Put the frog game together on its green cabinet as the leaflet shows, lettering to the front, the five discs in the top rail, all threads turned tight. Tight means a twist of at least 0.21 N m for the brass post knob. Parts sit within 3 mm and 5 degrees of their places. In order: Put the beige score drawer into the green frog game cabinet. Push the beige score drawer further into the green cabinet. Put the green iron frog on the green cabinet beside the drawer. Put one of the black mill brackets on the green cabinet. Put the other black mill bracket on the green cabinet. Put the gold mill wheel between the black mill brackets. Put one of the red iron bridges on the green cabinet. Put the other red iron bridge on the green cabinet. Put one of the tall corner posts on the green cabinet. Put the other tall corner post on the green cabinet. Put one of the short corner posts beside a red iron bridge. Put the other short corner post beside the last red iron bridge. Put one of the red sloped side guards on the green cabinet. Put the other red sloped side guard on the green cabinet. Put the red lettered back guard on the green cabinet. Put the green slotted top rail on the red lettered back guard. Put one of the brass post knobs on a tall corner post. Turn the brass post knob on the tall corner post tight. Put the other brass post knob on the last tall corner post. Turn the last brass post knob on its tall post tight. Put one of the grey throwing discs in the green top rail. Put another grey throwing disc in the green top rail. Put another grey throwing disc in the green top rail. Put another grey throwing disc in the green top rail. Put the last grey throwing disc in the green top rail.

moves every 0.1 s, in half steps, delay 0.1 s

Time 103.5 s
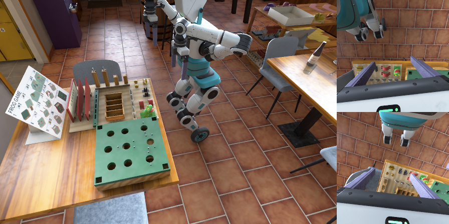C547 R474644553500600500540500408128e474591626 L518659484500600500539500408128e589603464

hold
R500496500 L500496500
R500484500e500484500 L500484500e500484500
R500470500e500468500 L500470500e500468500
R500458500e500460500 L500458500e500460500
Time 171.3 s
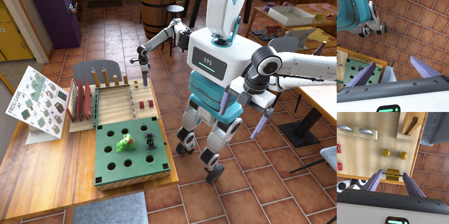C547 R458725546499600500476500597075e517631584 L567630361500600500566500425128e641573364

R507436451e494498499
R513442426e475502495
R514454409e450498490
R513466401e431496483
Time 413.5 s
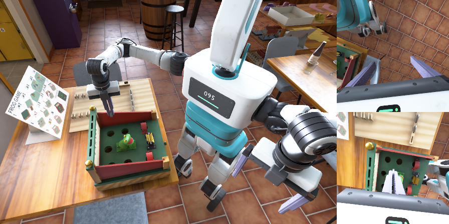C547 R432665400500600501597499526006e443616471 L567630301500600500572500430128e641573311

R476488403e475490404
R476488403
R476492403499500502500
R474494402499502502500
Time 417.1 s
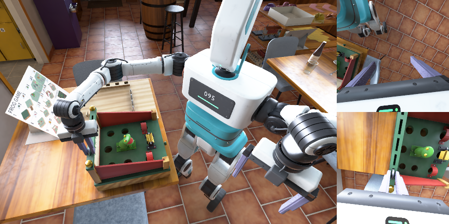C547 R421674355500600500597500524021e440618427 L567630301500600500572500430128e641573311

hold
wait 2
R500488500
R501472503
R503456511
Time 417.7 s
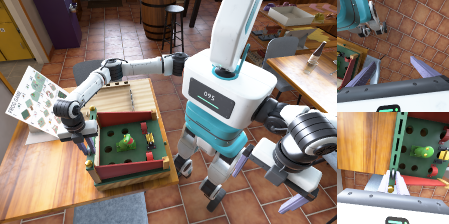C547 R421673356500600500597500524021e440617427 L567630301500600500572500430128e641573311

R504448525500502500500
R509458556
R515474585500504500500
R519490599501504498500
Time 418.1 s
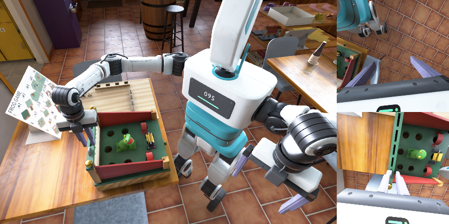C547 R422663365499600500597501523021e439614439 L567630301500600500572500430128e641573311

R520502602501504498503
R520512602
R519516603
R519520603
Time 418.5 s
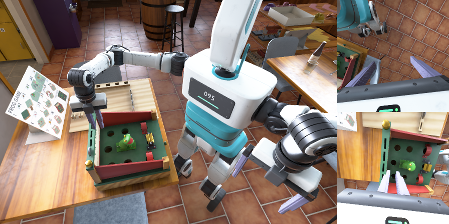C547 R427664387499600500598501521021e440616462 L567630301500600500572500430128e641573311

R520524602501498498504
R519528599
R517530598501498498500
R518532596
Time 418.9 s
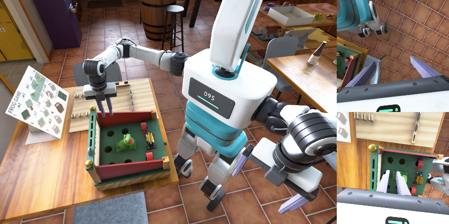C547 R431669410499600499598501521025e449619484 L567630301500600500572500430128e641573311

R518534596501498498500
R518538596
R519542594503498499500
R520544590e577498567 Le498500499
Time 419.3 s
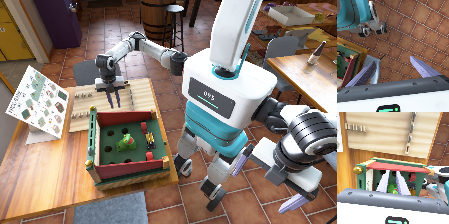C547 R435678431500600500597500523025e465617503 L567630301500600500572500430128e641573311

R521548588500498500500e581500560
R519554587e581496552
R518558584
R518560580
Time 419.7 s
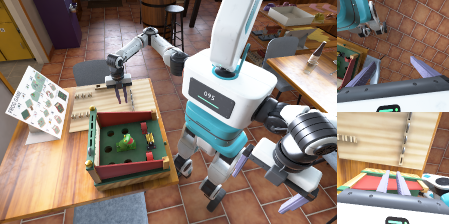C547 R440689451500600500597500524025e483616514 L567630301500600500572500430128e641573310

R519564576
R517570570e552494518
R515574562e537496512
R510570543e511502502
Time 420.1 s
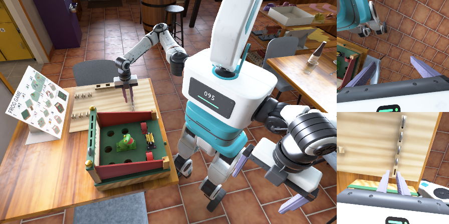C547 R444704467500600500597500524025e495615519 L567630301500600500572500430128e641573310

R505560524
R502542508
R501526503
R500512500
